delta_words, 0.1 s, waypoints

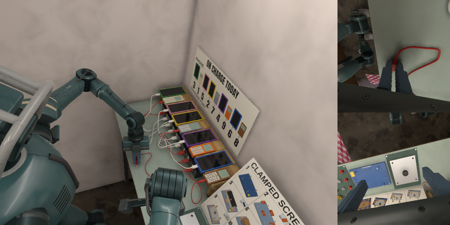R 33 598 223, 0 100 0, -33 0 94, 110. L -74 849 599, 4 96 -27, 99 0 14, 8. Base. Camera 866, 6 67 74, 100 -9 0

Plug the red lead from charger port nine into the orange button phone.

L right 8 up 41 near 1 ccw 12 close 8 B500500500
